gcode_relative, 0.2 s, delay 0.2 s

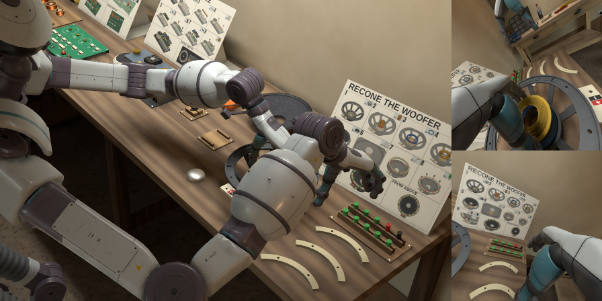R 847 -351 229, 0 0 -100, 100 4 0, 119, tips 21 -14 152, 30 130 154, 6 130 155. L 778 -70 108, 1 0 -100, -63 78 -1, 110, tips 22 6 154, 30 -124 155, 6 -124 155. Base. Camera 215 -1285 1172, 26 75 -60, 95 -30 3

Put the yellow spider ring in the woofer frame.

T2 G91 G1 X0.0 Y0.0 Z0.0 A0.0 B0.0 C0.0 S94.5
